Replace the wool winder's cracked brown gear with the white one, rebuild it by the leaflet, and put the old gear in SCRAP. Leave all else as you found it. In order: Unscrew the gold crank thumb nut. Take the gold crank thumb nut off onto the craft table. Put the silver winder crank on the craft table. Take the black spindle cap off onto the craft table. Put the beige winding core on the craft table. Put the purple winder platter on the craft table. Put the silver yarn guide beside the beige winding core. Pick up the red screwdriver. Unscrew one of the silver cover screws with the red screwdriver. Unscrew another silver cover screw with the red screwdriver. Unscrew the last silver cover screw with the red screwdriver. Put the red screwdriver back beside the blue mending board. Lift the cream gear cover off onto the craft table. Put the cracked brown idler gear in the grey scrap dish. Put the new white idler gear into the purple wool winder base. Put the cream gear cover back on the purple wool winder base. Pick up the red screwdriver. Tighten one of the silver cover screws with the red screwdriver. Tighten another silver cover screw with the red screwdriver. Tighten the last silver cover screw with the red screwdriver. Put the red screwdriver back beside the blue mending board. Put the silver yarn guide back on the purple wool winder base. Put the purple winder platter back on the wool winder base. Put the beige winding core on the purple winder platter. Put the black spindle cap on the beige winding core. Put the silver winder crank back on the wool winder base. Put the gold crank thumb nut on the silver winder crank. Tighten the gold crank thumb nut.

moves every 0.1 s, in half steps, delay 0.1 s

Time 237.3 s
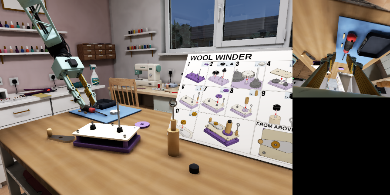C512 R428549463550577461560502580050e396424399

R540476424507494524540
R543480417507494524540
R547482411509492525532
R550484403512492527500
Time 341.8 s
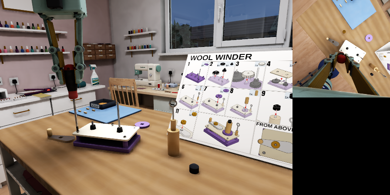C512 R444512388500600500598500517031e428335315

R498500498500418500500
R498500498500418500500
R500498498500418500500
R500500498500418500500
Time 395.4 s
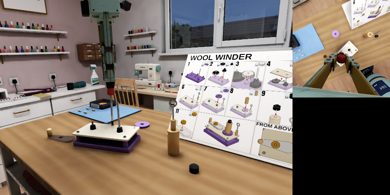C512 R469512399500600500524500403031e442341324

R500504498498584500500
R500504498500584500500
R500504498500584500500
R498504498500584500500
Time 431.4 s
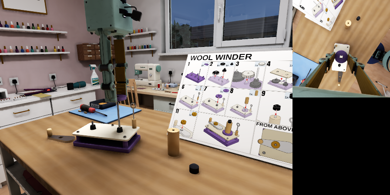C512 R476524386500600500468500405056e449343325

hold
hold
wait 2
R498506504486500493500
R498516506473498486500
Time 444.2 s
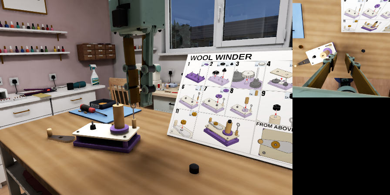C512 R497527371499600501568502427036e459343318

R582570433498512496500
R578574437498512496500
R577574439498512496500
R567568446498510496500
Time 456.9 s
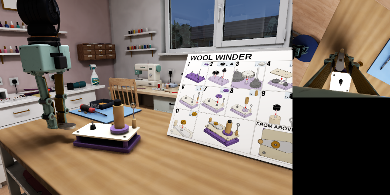C512 R424547400500600501531499595030e421355349

R597466484
R593494487
R579508485
R553518489
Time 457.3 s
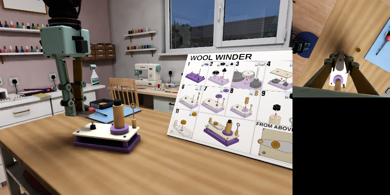C512 R442538397498600501531500595030e433350341

R532518492
R514512497
hold
hold
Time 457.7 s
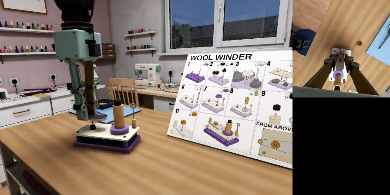C512 R450541395499600500531500595030e438352342

hold
hold
hold
hold
R506506502495500512500
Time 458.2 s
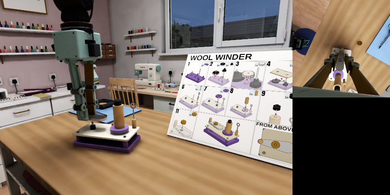C512 R450541395500600500531500595030e437352342

R508510504489500523500
R508518506487502525500
R502522504491502519500
R502520502497500510500
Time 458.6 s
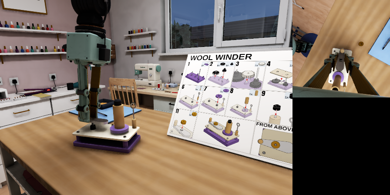C512 R451544396487599493531511594030e444356346

R502514500
R500506498
R496504498
R494502496
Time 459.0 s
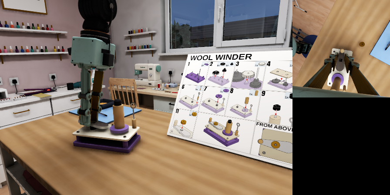C512 R451546396484598492531512594030e447359349

R494504496500500498500
R496504496504500494500
R496506496505500488500
R496506496507500484500
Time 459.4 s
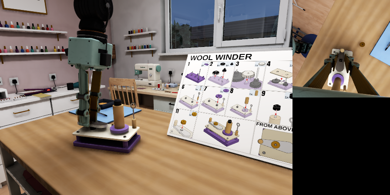C512 R451547395488599494531510595030e446359349

R496502498507500484500
R498500498507500486500
R498500500505500490500
hold
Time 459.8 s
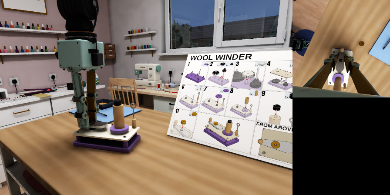C512 R450548395498600500532501595030e440356347

R500500500500500496500
hold
hold
R500504500
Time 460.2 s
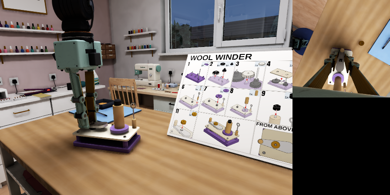C512 R450548395501600500532500595030e438356347

R500508500
hold
hold
hold
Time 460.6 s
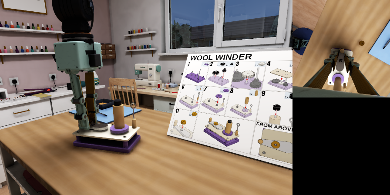C512 R450549395501600500532500595030e438356348

R500502502500500502516
hold
hold
R500502500
hold
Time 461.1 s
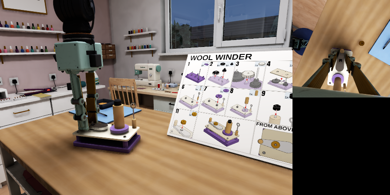C512 R450549395500600500532500595045e439357348

hold
hold
hold
R500478500500498500487
R498452504500494500500
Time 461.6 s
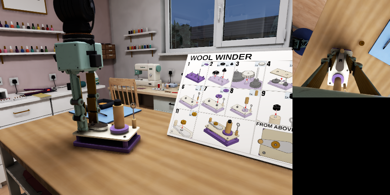C512 R450549395500600500532500595046e439357348

R495426514500478500500
R492422531500458500500
R487450545498438500500
R483488553498424500500
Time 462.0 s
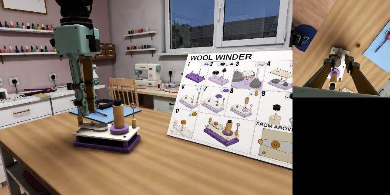C512 R449536398500600501516499599033e436349339

R481524559498420500500
R481540557500418500500
R481554557502418500500
R481564557502420500500
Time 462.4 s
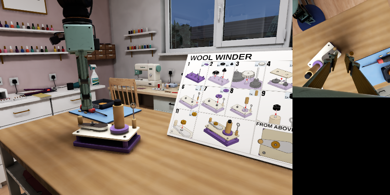C512 R446537409500600499460501592033e433354346

R483566551502424502500
R483564547504432502500
R488550535504450502500
R493534522504468500500
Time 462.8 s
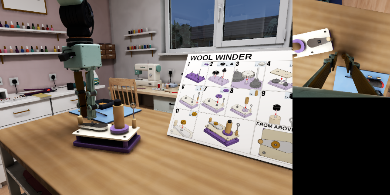C512 R442551420500600498418501557033e432366360

R499516512504484500500
hold
hold
hold
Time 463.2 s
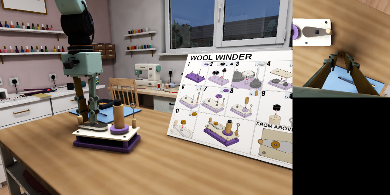C512 R441555424500600499410501543033e432370364

hold
hold
hold
R498514500
R498528498
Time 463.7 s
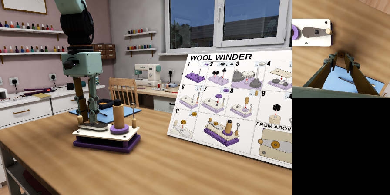C512 R441555424500600500410500544033e432369364

R498530498
R500518500
R500506500
hold
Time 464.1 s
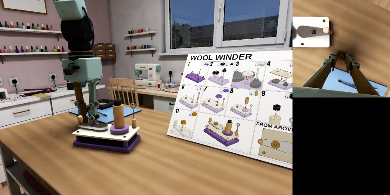C512 R441560423500600500410500544033e432373367

R500500500
R500500502500500500467
hold
hold
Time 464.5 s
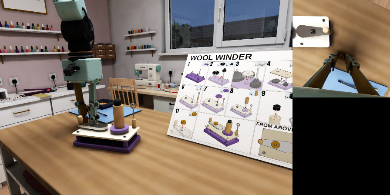C512 R441561424500600500410500544033e432373367

hold
hold
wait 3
R500488498
R500472498
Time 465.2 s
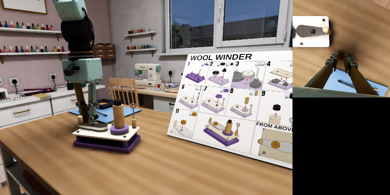C512 R441561424500600500410500544023e432373367

R504444494
R507424484
R518412459
R528418436
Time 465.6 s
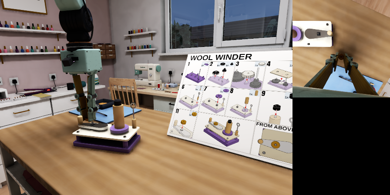C512 R442550422500600501410500544023e431365360

R537440414498502500500
R540466403
R539494410496502500500
R534514424494502500500
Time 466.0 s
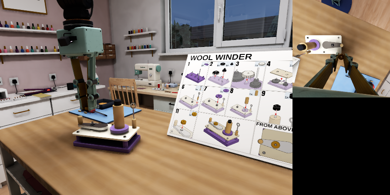C512 R448537406500600502410499544023e435352343

R521526451
R512526471
R503516488
R502506498
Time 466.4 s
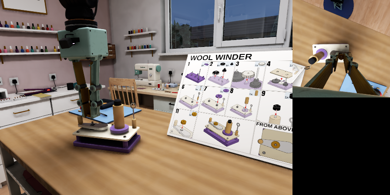C512 R454541394499600501411499545023e439352341

R500500500
hold
hold
hold
hold
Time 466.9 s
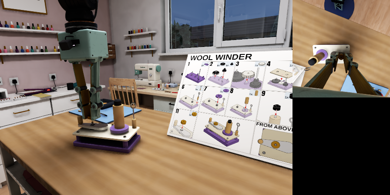C512 R454541394500600500411500545023e439352342

R500508500
R502514500
R502516500
R500510498
hold
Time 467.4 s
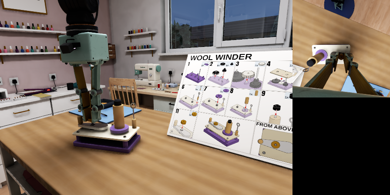C512 R454544394500600500411500545023e440353344

hold
R500500500
hold
hold
R500504500
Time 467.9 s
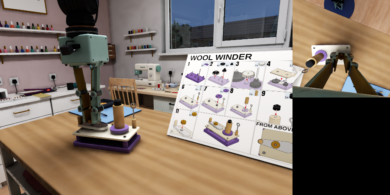C512 R454544394500600500411500545023e440354344

R500506500
R500506500
hold
hold
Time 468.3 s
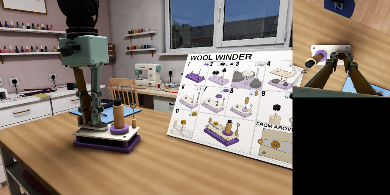C512 R454545394500600500411500545023e440354345

R500502500500534500500
R500502500500570500500
R500502500500584500500
R500502500500584500500
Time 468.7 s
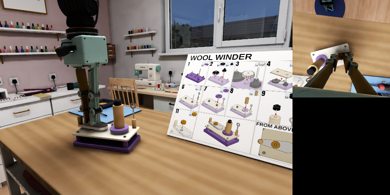C512 R454545394500600500430500571023e440354345

R500502500500586500500
R500502500500586500500
R500502500500584500500
R500502500500584500500
